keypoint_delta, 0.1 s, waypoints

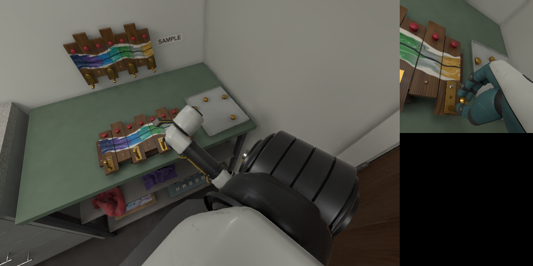R -54 590 443, 0 100 2, -7 -2 100, 8, tips 15 33 125, 24 56 125, 7 56 125, -10 43 56, -22 42 51. Base. Head -48 54. Camera 685, 0 81 59, 100 0 0

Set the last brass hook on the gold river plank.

R500502500499501507500501492t501510497i500496499m499495498r500499501l500500500 B500500500 E503500
